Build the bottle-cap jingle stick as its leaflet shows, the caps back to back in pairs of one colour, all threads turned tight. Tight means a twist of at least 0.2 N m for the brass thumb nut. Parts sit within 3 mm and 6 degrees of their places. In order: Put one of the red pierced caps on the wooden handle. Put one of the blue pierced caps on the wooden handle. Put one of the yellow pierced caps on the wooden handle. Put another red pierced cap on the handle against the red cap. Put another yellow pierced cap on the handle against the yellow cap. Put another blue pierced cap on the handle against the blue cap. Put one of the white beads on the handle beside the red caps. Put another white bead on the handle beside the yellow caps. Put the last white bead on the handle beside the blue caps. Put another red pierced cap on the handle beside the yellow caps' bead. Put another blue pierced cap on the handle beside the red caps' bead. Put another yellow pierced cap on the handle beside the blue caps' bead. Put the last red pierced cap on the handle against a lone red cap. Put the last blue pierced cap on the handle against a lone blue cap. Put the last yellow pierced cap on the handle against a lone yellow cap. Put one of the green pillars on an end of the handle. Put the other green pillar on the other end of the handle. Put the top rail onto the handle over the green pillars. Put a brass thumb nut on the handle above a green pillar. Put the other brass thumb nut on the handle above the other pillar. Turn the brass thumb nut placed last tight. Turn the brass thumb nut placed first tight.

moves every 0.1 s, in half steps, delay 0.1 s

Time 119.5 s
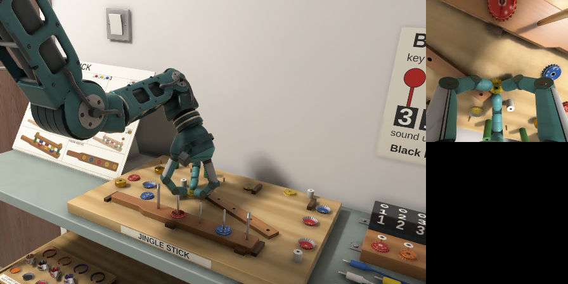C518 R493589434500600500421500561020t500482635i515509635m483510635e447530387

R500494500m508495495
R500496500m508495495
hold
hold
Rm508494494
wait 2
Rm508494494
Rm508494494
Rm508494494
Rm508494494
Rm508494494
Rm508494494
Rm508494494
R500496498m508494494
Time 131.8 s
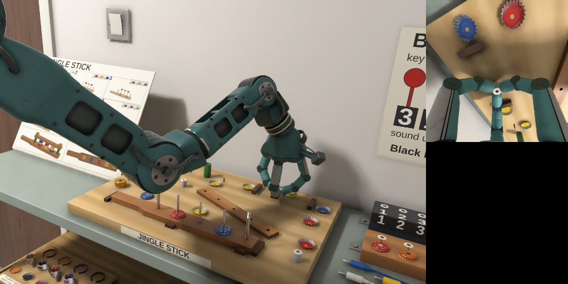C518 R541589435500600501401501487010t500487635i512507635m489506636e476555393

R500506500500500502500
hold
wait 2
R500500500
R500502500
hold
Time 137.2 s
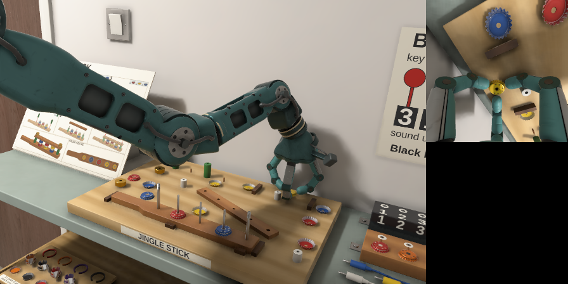C518 R550591443500600500401500487029t500478636i520512636m480512636e483544398

Rt500503500i496498500m504498500
Rt500503500i496498500m504498500
Rt500498500i499499500m501500500
Rt500502497i495497496m505497496
Rt500505495i490494493m510494493
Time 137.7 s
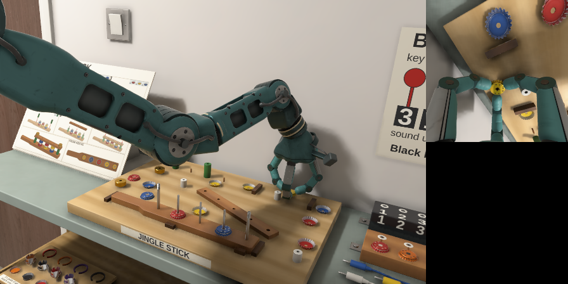C518 R550591443500600500401500487025t500479636i518510637m482511636e483544398

Rt500508495i488493492m512493492
Rm511494493
R500506500498500500500i490494493m510494494
Rt500508497i490494494m510494494
R500506500
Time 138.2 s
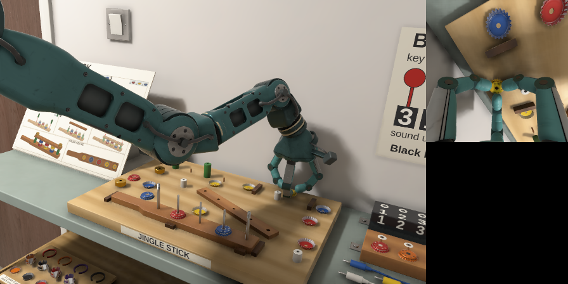C518 R550590443500600500401500487020t500481635i516509635m484509635e483543399

R500504500m511494493
R500504500
R500504500
R500502500
R500498500
R500492500
R498486500
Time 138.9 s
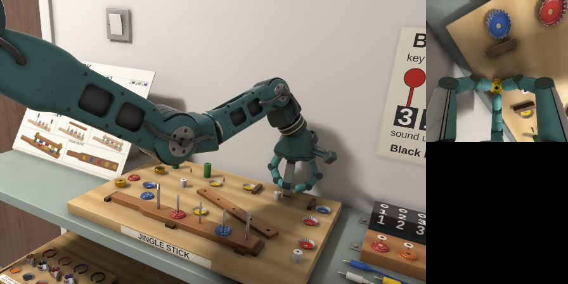C518 R550590443500600500401500487020t500481636i515509636m484509635e483543399

R495476495
R490472490
R483480484
R476492479
R472498476
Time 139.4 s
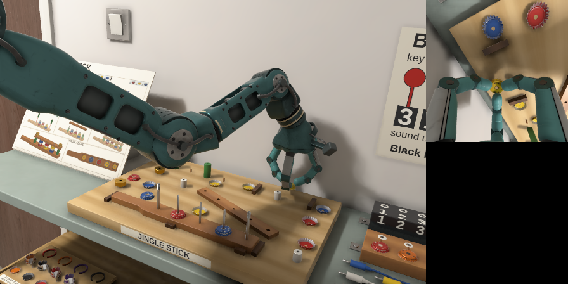C518 R547585440500600500401500487020t500481636i515509636m484509635e481547397

R474500476t500507495i491494494m511493492
R478504479
R483508484
R490510490
R496510497
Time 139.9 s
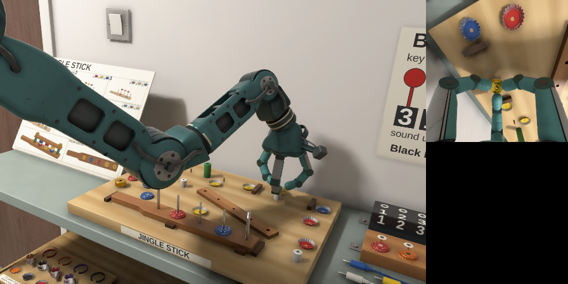C518 R542586435500600500401500487020t500481636i515509636m484509635e477553394

R500508500
hold
Rm511493491
hold
hold
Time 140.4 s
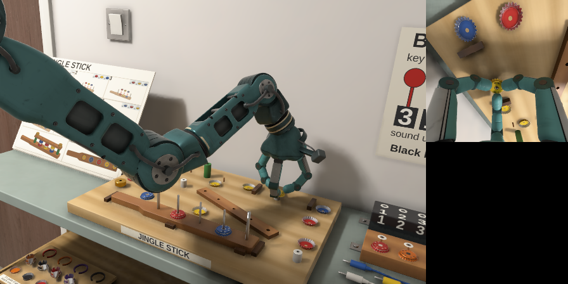C518 R541587435500600500401500487020t500481636i515509636m484509635e477554394

Rt500504498i495497498m506496496
R500502500t500501500i499500500m501500500
Rt500499500i501500500m499500500
Rt500498500i502501500m498501500
Rt500497500i503502500m497501500
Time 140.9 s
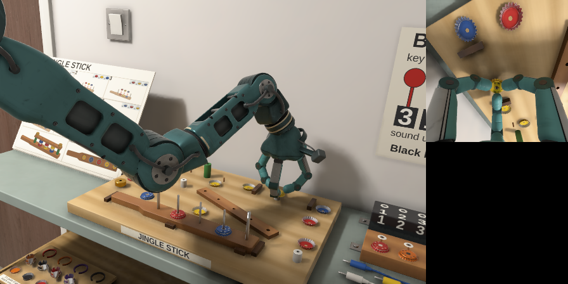C518 R541587435500600500401500487021t500481636i516509636m483510635e477554393

Rt500496500m497502500
Rt500493500i506503500m494503500
Ri505503500m495503500
Rm496502501
hold
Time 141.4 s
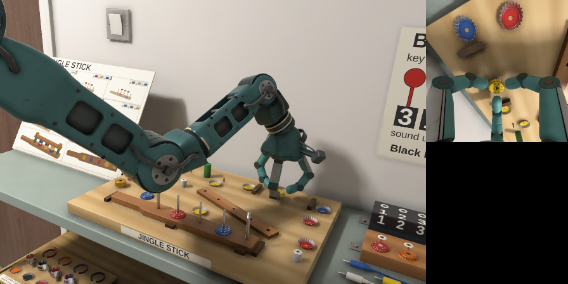C518 R541587435500600500401500487035t500473636i522513636m477513635e477554393

Rt500500501
hold
R500502502
R500506502
R500510500
R500510500
R500508500
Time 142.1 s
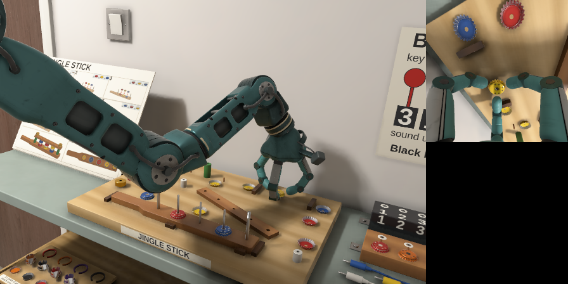C518 R541589435500600500401500487036t500473637i523513636m477513636e476554393

hold
hold
hold
Rt500506499i496498500m504498500
hold
Rt500505500i496498500m504498500
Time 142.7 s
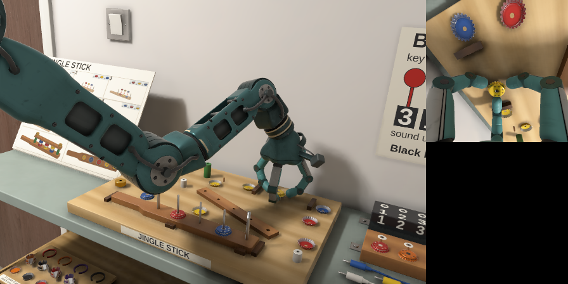C518 R541589435500600500401500487033t500476636i521512636m478513636e476554393

Rt500503500i496498500m504498500
Rt500498500i500500501m501500500
Rt500500499i497498498m503498498
Rt500503498i494496496m506496496
Rt500505497i491495494m508495494
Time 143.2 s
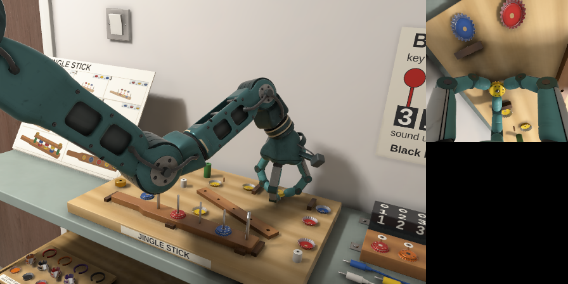C518 R541589435500600500401500487027t500478636i519511636m481511636e476554393

Rt500505497i493496496m507496496
R500500500t500506497i493496497m507496497
R500496500i494497498
R500492500
R500488500
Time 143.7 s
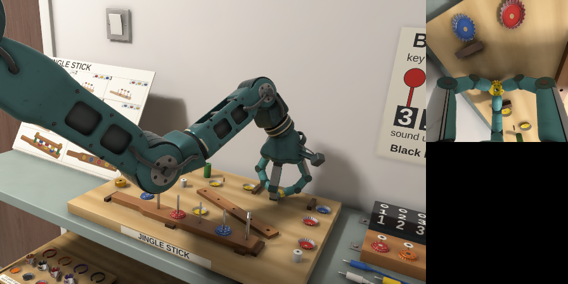C518 R541588435500600500401500487022t500480635i516509635m484510635e477554393

R500484500
R500488500
R500494500
hold
hold
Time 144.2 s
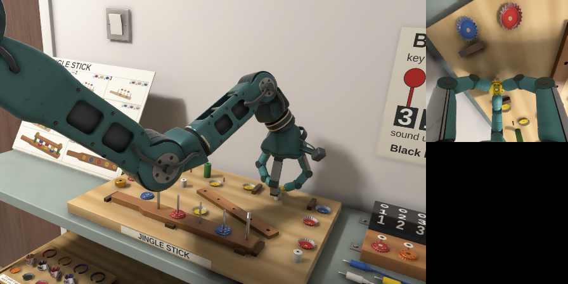C518 R541586435500600500401500487022t500480635i516509635m484509635e477553394

hold
R500496500
R500484500e500486500
R500468500e500470500
R500454500e500458500
R500448500e502456500
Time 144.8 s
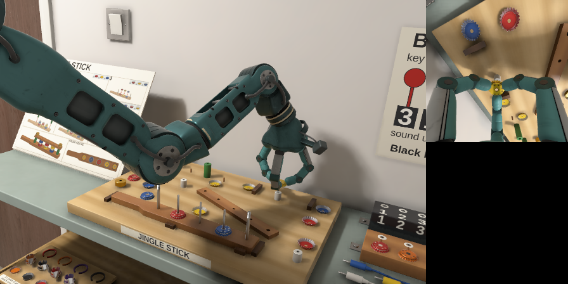C518 R541580435500600500401500487022t500480635i516509635m484509635e477548394

R500454500e500458500
R500460500e498460498
R500462500e498460498
R500460500e498460498
R500458500e500460500
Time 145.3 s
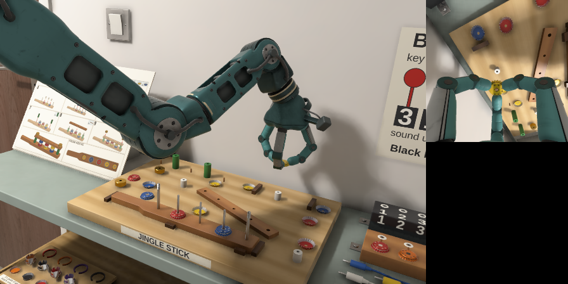C518 R542568435500600500401500487022t500480635i516509635m484509635e477537394

R500462500e498462500
R500470500e496464497
Re496476497
R500496500
hold
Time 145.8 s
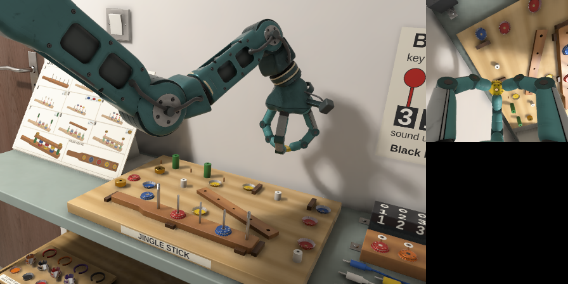C518 R541562435500600500401500487022t500480635i516509635m484509635e477529394

hold
Ri494495496m505496496
R498498500i494495496m505496496
R491500494i495495496m505495496
R482504488i495495496m505495496
R466508475500502500500i495495496m505495496
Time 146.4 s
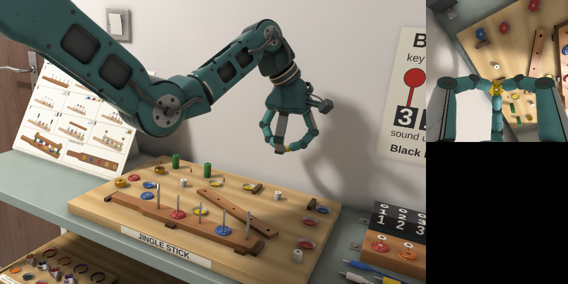C518 R540562434500600500401500487022t500480635i516509635m484509635e476531393

R450510463500504500500i495495496m505495496
R438512455500506500500i495495496m505495496
R431514449500508500500i495495496m505495496
R429516447500508502500i495495497m505495497
R429516447500508502500i495495497m505495497
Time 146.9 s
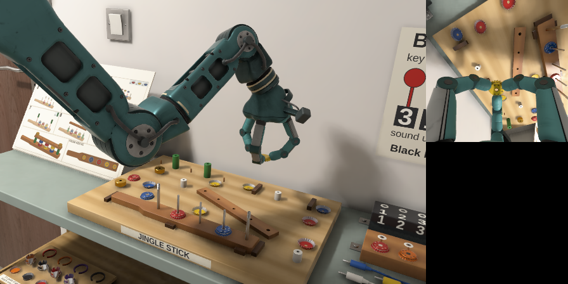C518 R526565424501600500400501492022t500480635i516509635m484509635e464544384

R429516449500508502500i495495497m505495497
R427516449500506502500i495495496m505495496
R429514449498506500500i495495496m505495496
R433514450498508500500i495495496m505495496
R441512458500506502500i495495496m505495496
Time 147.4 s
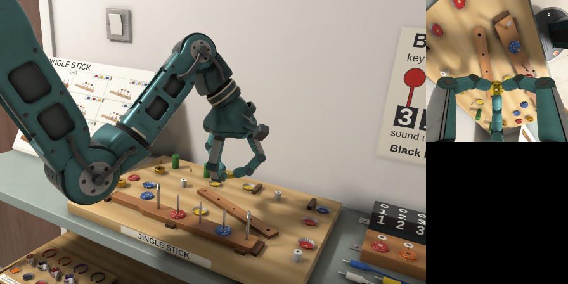C518 R507569410501600500400501498022t500480635i516509635m484509635e449553373

R452512466500504502500i495495496m505495496
R470508478500504502500i495495497m505495497
R482504488i495495497m505495497
R491502494i495495497m505495497
R495502497i495495496m505495496
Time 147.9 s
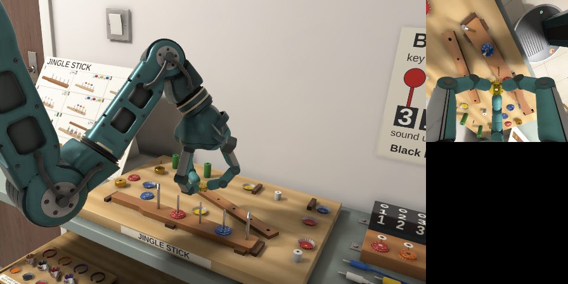C518 R497571403500600501400500502022t500480635i516509636m484509635e443556368

R498502498i495495496m505495496
Rt500505497i495495496m505495496
R500500498i495495497m505495497
Ri495495497m505495497
Ri495495497m505495496
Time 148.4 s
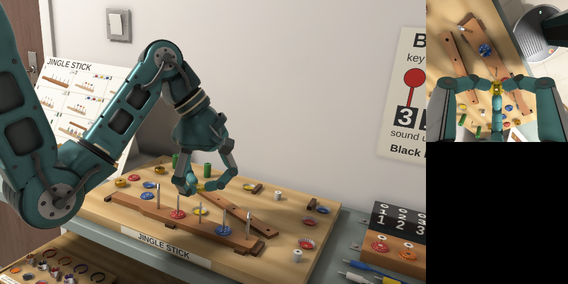C518 R497572403500600500400500502022t500480635i516509636m484509636e443556367

Ri495495496m505495496
Ri495495496m505495496
Ri495495496m505495496
Ri495495497m505495496
R503512495i495495497m505495496
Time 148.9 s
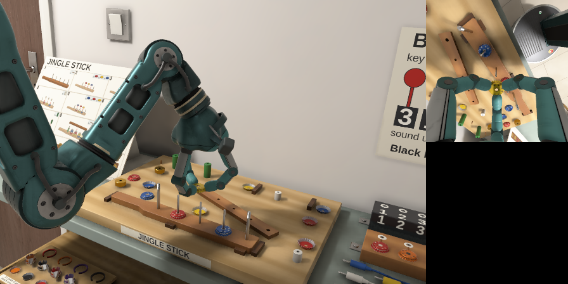C518 R497572403500600500400500502022t500480635i516509635m484509635e443556367

R509526486i496495497m505495496
R509528486i495495497m505495497
R505518495i495495497m505495497
R502512500i496495497m505495497
R500510500i496495497m505494496
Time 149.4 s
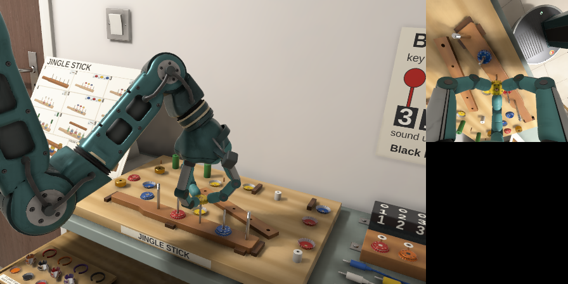C518 R498577400500600501400500502022t500480635i516509636m484509636e441557364

R498514500i496495497m505494496
R500516500i496495497m505494496
R500524500i496495497m505494496
R500530500i496495497m505494496
R500532500i496495497m505494496
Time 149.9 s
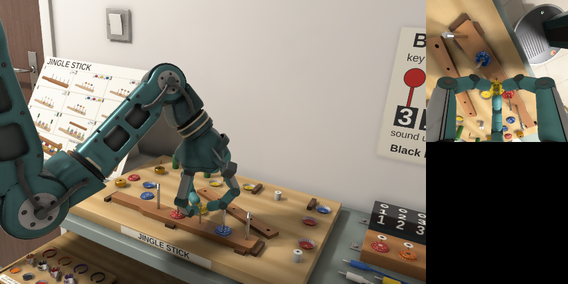C518 R498582400500600500400500502022t500480635i516509636m484509636e438558362

R500530500i496495497m505494496
R500522500i496495497m505494496
R500514500i496495497m505494496
R500506500i496495497m505494496
Ri496495497m505494496
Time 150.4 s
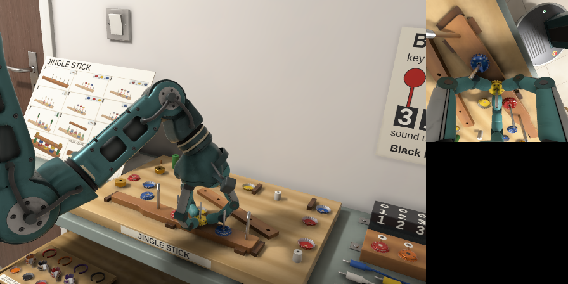C518 R498588400500600500400500502022t500480635i516509636m484509636e436558361

R500500500i496495497m505494496
Ri496494497m504494496
Ri496495497m504495497
Rt500502499i498498499m502498499
R500498500t500499500i501500500m499500500
R500496500
R500494500t500498500i502501500m498501500
R500484500t500498500i502501500m498501500
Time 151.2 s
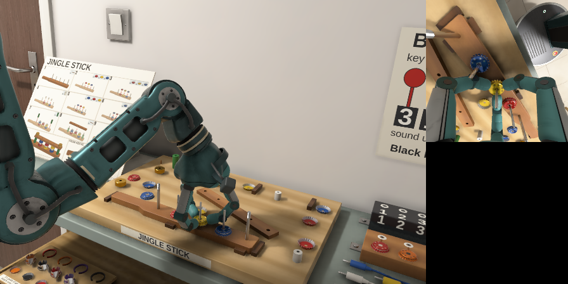C518 R498587400500600500400500502024t500479636i517510636m483510636e436558361

R500468500500502500500t500495500i505503500m496503500
R508456500500512500500t500495500i505503500m495503500
R517452497500524500500
R530460494500532500500t500498500
R542470492498536500500t500500501
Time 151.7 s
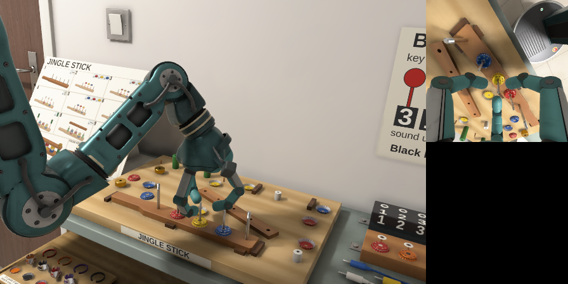C518 R501578400500600501401500514036t500473636i523513636m477513636e443556366

R549482491498536502500t500500501
R551488490500536500500
R553494488500536500500
R553498488500536500500
R553498490500536500500
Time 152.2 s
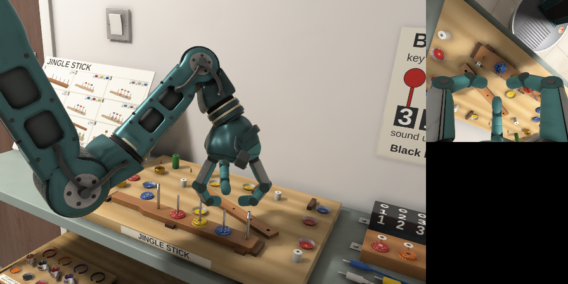C518 R514574397500600500411500545037t500473637i523513636m477513636e455552373

R553498490498536500500
R553500490498536500500
R553500490500536498500
R553498488500536498500
R553498490500534500500
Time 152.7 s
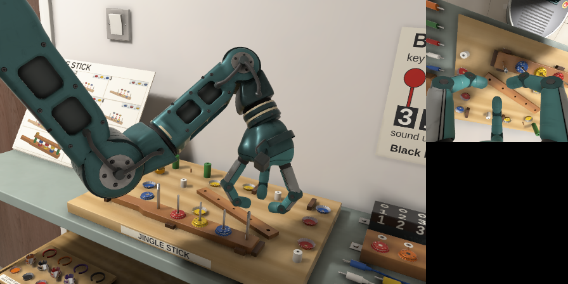C518 R528574394500600500431500572037t500473637i523513636m477513636e467545376

R553502490500534500500
R553504490500536500500
R551510490500536498500
R549518491500536498500
R538530491500536500500
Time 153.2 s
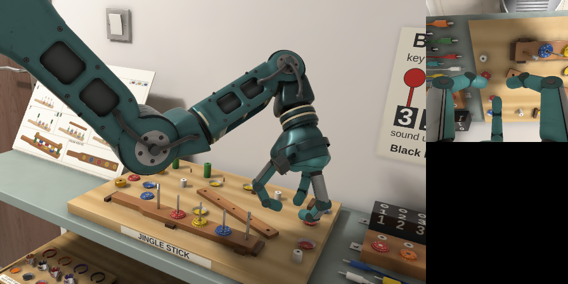C518 R542575392500600500458500591037t500473637i523513636m477513636e479536379

R527538495500536500500
R515538497500528500500
R504530499500516498500
R500516500500508498500
R498508500
